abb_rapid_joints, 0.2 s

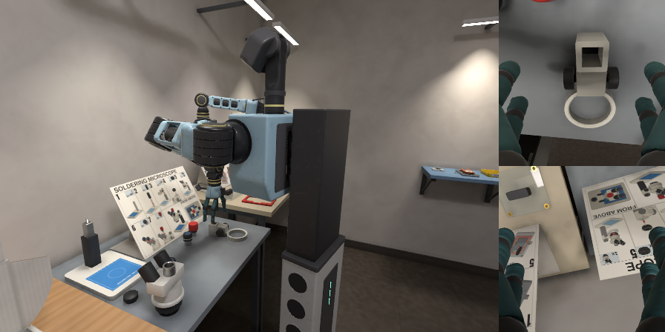R joints 109 27 -98 68 106 -97 -49, 564 -161 376, 0 0 -100, 0 100 0, 112, tips 19 -66 131, 19 66 131, -19 66 131, -19 -66 131. L joints 94 -3 -121 86 -83 60 17, 391 -63 104, -1 1 -100, 36 -93 -1, 106, tips 19 61 131, 19 -61 131, -19 -61 131, -19 61 131. Torso joints 724. Base. Camera -373 651 559, 61 -76 -22, -78 -63 1
T_ROB_R: MoveAbsJ [109.4,26.8,-98.3,67.6,105.6,-97.1,-49.5], vmax, fine, tool0;
T_ROB_R: g_MoveTo 111.7;
T_ROB_R: Set_thumb [18.6,-65.8,131.2];
T_ROB_R: Set_index [18.6,65.7,131.2];
T_ROB_R: Set_middle [-18.6,65.7,131.2];
T_ROB_R: Set_ring [-18.6,-65.7,131.2];
T_ROB_L: MoveAbsJ [94.0,-3.0,-120.8,86.1,-82.9,59.9,17.3], vmax, fine, tool0;
T_ROB_L: g_MoveTo 106.1;
T_ROB_L: Set_thumb [19.0,61.4,131.1];
T_ROB_L: Set_index [18.6,-60.9,131.1];
T_ROB_L: Set_middle [-18.6,-61.3,131.3];
T_ROB_L: Set_ring [-18.6,61.3,131.2];
Set_torso [724.3];
Set_base [0.0,0.0,0.0];

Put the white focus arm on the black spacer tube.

T_ROB_R: MoveAbsJ [109.3,26.7,-98.3,67.6,105.6,-97.0,-49.5], vmax, fine, tool0;
T_ROB_L: MoveAbsJ [91.3,-6.4,-121.6,82.3,-83.8,58.9,19.0], vmax, fine, tool0;
T_ROB_L: Set_thumb [18.9,61.3,131.1];
T_ROB_L: Set_index [18.6,-61.2,131.0];
T_ROB_L: Set_middle [-18.6,-61.4,131.2];
T_ROB_L: Set_ring [-18.6,61.1,131.0];
Set_base [-0.2,0.1,0.0];
